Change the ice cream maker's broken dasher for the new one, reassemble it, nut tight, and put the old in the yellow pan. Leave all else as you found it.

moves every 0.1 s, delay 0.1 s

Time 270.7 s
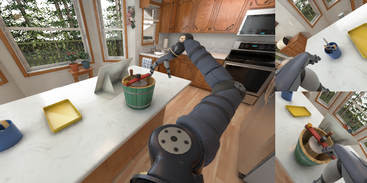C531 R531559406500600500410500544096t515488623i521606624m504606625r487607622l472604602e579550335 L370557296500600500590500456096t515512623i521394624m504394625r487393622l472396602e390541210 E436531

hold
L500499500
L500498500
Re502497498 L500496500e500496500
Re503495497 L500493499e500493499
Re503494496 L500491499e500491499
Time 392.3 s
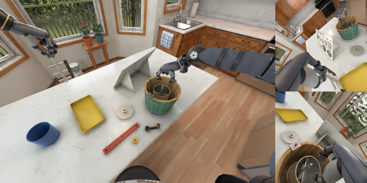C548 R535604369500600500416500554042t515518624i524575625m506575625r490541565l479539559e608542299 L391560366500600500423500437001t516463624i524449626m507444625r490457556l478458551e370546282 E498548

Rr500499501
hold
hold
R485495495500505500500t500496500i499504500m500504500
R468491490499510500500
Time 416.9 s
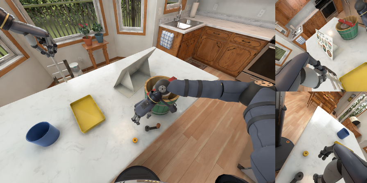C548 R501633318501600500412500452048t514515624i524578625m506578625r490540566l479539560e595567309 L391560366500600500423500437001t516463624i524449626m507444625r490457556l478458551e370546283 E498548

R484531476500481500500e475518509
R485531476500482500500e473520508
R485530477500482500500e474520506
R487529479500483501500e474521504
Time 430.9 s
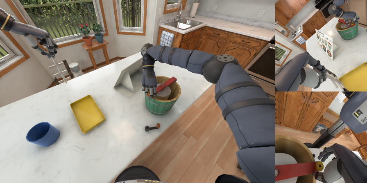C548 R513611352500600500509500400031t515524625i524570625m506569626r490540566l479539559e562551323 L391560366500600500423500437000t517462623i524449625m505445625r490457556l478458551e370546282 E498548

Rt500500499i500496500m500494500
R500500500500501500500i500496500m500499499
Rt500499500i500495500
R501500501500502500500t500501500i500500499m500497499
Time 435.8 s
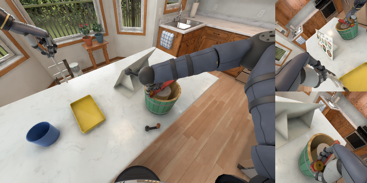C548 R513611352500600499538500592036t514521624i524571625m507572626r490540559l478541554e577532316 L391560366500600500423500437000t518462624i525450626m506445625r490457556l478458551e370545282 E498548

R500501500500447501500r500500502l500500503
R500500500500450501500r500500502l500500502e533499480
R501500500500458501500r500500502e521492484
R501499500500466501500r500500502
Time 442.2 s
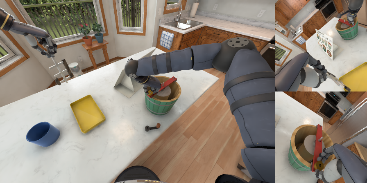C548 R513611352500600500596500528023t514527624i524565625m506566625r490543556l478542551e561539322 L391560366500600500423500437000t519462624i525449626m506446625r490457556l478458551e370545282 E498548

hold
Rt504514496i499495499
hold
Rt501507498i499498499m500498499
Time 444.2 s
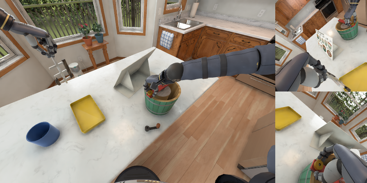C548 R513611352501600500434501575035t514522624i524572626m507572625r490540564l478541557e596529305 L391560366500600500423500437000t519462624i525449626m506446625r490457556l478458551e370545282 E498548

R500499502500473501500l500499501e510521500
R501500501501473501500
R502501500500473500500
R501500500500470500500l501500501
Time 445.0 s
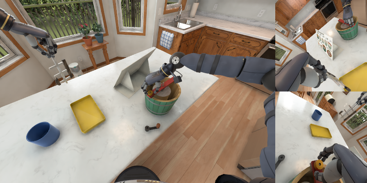C548 R513611352501600500400501493035t514522624i524572626m507572625r490540566l479540559e597548309 L391560366500600500423500437000t519462624i525449626m506446625r490457556l478458551e370545282 E498548

R500501500500445500500
R499500500500444500500e450504522 Le500499499
R499500499500444499500 Le501503501
R500499500501445499500
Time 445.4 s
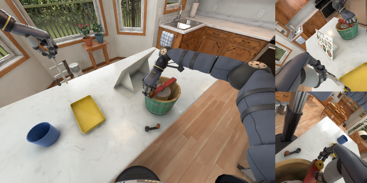C548 R513612352499600500428499430035t514522624i524572626m507572625r490540566l478539560e580554318 L391561366500600500423500437000t519462624i525448626m506446625r490457556l478458551e369546282 E498548

R500499500501452499500
R501500500501461498500e467495507
R501500500501476498500
hold
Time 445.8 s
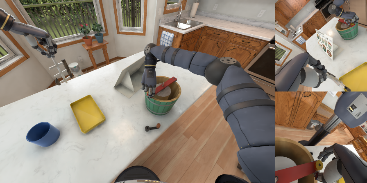C548 R513611352499600499495499400035t514522624i524572626m507572625r490540566l478539560e563552322 L391560366500600500423500436000t519462624i525448626m506446625r490457556l478458551e370546282 E498548

hold
hold
Rt501503500i500496500m500498500
R501501500t501505500i500494500m500496500
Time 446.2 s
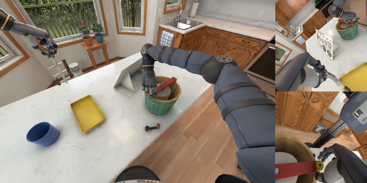C548 R513611352500600500509500400035t514522624i524572626m507572625r490540566l478539560e561552323 L391560366500600500423500437000t519462624i525448626m506446625r490457556l478458551e370546282 E498548

R500500500500501500500i500494500m500496500
Rt500505500i500494499m500496500
R500500500500501500500t500504500i500498499m500496500
R501500500500502500500t500501500i499497499m499500500
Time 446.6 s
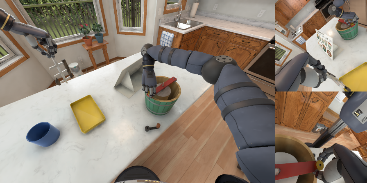C548 R513611352500600500508500400026t515526624i524567626m507568625r490540566l478539560e561552323 L391560366500600500423500437000t519462624i525448626m506446625r490457556l478458551e370546282 E498548

R500500500500503500500t500505498i499495499m500498499r500501499l501500499
R500500500500507500500t501511497i499493499m500496498r500500497l501500497
R500500500500517500500t501510498
R500500500500528500500t501509498m500495499r500500497l501500497
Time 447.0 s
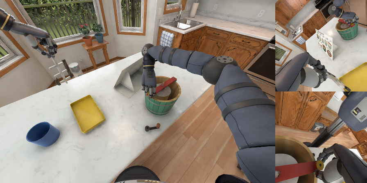C548 R513611352500600500504500400024t515527624i524566626m506568625r490540566l479539559e562552323 L391560366500600500423500437000t519462624i525448626m506446625r490457556l478458551e370546282 E498548

R500500500500541500500r500500497l501501497e533500493 Le500500499
R500500500501550500500t501509498
R500500500501554501500t501511497i498493498m499495498r500500497l500500498e550497483
R500500501500554501500t501512497i498492498m499494498r500501497l500500498
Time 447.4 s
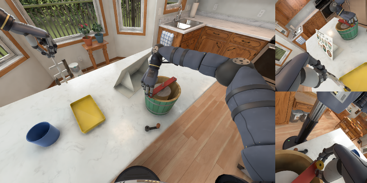C548 R513611352501600500448501414023t515528624i525565626m507567625r490540561l479540555e575553320 L391560366500600500423500437000t519462624i525448626m506446625r490457556l478458551e370545282 E498548

R500500501500555501500t501513497l500500498e545492478
R500500502501554501500m500494498r500501498l500501498
R500500502501549501500r500501498e531481479
R500500502501543500500i499491497l500501499
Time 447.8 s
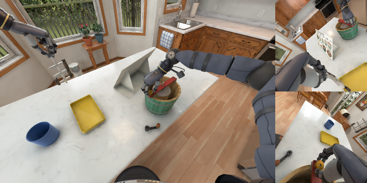C548 R513611352501600499402501478023t516528624i524565626m506567625r490540558l479540553e594549311 L391560366500600500423500437000t519462624i525448626m506446625r490457556l478458551e370545283 E498548

R500500502501539500500e509467488
R501500502501533500500r500501499l500501499
R501500502501529500500 Lt496489496
R501500502500527500500
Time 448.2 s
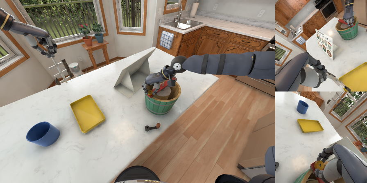C548 R513611352500600499407500536022t516528624i525564625m506567625r490541557l478541552e600537305 L391560366500600500423500437000t519462624i525448626m506446625r490457556l478458551e370545283 E498548

R502500502500526500500t500513496i498493498r499501499e494484499
R502500501500528499500e501504501
R501500502500530499500e506519503
R502500502501531500500e502527506
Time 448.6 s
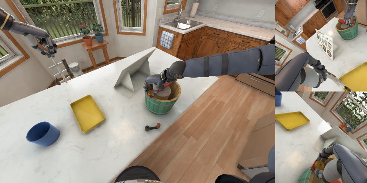C548 R513611352500600499428501569022t515528624i525565625m506567625r490542556l478542551e598531305 L391560366500600500423500437000t519462624i525448626m506446625r490457556l478458551e370545283 E498548

R502500502501537500500e495525510
R502500502500547500500
R502499502500553499500
R502500502500555499500e457501524
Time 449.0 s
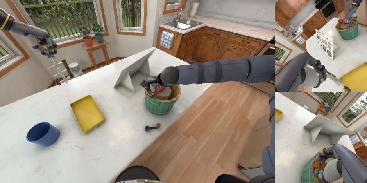C548 R513611352499600499476501597023t516528624i524565625m506566625r490543556l478542551e595540309 L391560366500600500423500437000t519462624i525448626m506446625r490457556l478458551e370545283 E498548

R502500502500556499500e451499523
R502499501500556499500e452497519
R503499500500555499500
R503500500499555498500e455495511
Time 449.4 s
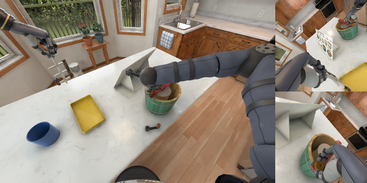C548 R513611352498600500546501589023t515527624i524564625m506566625r490543556l478542551e577541318 L391560366500600500423500437000t519462624i525448626m506446625r490457556l478458551e370546282 E498548

R502499500499549498500e459484506
R502499499500540499500
R502499499500527500500t503515496i499495499r500501500e484500502
R502499499499512500500
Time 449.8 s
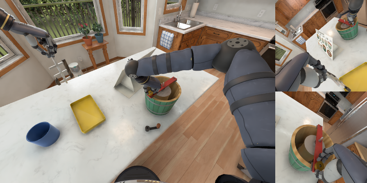C548 R513611352500600501594500534023t514527624i524563625m506566625r490543556l478542551e561539321 L391560366500600500423500437000t519462624i525448626m506446625r490457556l478458551e370545282 E498548

hold
hold
Rm500496498
Rt501507498i499497499m500498499
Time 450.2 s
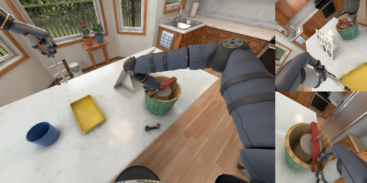C548 R513611352500600501598500517023t515527624i524564625m506566625r490543556l478542551e559539322 L391560366500600500423500437000t519462624i525448626m506446625r490457556l478458551e370545282 E498548

R502499499500497500500t500499500i500500499m500501500
R502499499500485500500t500498500i500502500m500502500
R501499499499472500500t500498500i500503500m500503500
R501499499499459500500t500497500i500504500m500504500
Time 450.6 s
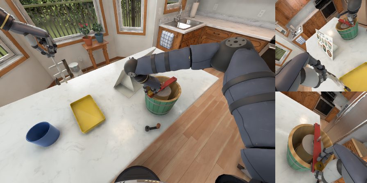C548 R513611352500600501595500532027t515524624i524565625m506567625r490543556l478542551e561538321 L391560366500600500423500437000t519462624i525448626m506446625r490457556l478458551e370545282 E498548

R501500499500449500500t500497500i500507500r500498502l500499502e531487491
R501500499500445500500m500502500r500497504l500499503
R501500499500445500500m500502500r500498507l501497504e544490484
R500500499500445501500t500501500l501499505
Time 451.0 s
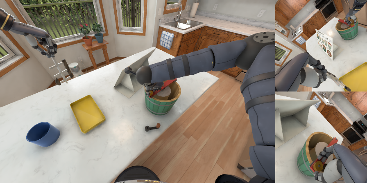C548 R513611352500600500548500588035t515521624i524572625m506571625r490541559l478540553e573534318 L391560366500600500423500437000t519462624i525448626m506446625r490457556l478458551e370545282 E498548

R500500499500445501500t500501500r500500503e547498478
R500500500500447501500r500500502l500500503
R500499500500449501500r500500502e533499480
R501500500500457501500r500500502l500500502e521492484
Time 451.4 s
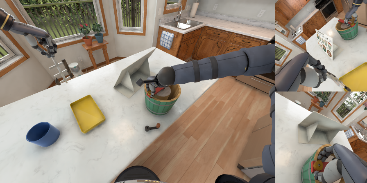C548 R513611352501600500479500598035t515522624i524572625m506572625r490540563l478539558e591532309 L391560366500600500423500437000t519462624i525448626m506446625r490457556l478458551e370545282 E498548

R500500500500467501500r500500502
R499500500500472501500l501500501
R500499501500473501500
R501499501500473500500e506510499
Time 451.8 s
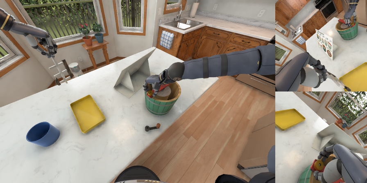C548 R513611352500600500428500569035t515522624i524572625m506572625r490540566l479539560e597530305 L391560366500600500423500437000t519462624i525448626m506446625r490457556l478458551e370545282 E498548

R501499501500473500500
R501501500500473500500
R501500500500473500500
R500500500500468500500
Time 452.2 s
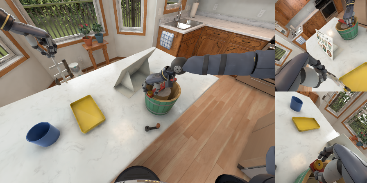C548 R513611352501600500407501536035t515522624i524572625m506572625r490540566l479539560e600536305 L391560366500600500423500437000t519462624i525448626m506446625r490457556l478458551e370545282 E498548

R499500500500460500500
R499501500500455500500
R500500500500450500500e471518520
R500500500500446500500
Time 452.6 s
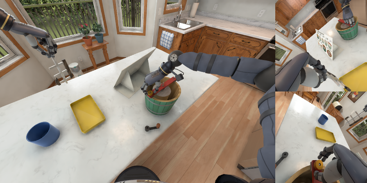C548 R513611352501600500401501485035t515522624i524572625m506572625r490540566l479539560e596549310 L391560366500600500423500437000t519462624i525448626m506446625r490457556l478458551e370545282 E498548

R499500500500445500500e453506523
R499501500500445499500
R500499500500444499500
R500500500500447499500e453498512
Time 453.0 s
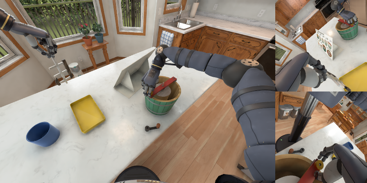C548 R513611352499600500451500413035t515522624i524572625m506572625r490540566l479539560e578553319 L391560366500600500423500437000t519462624i525448626m506446625r490457556l478458551e370546282 E498548

R500500500500455499500
R501499500501467498500
R501500500501483498500
hold
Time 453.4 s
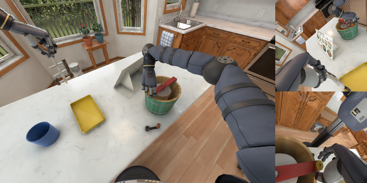C548 R513611352500600499507499400035t515522624i524572625m506572625r490540566l479539560e562553323 L391560366500600500423500437000t519462624i525448626m506446625r490457556l478458551e370545282 E498548

hold
hold
Rt500505500i500495500m500496500
hold
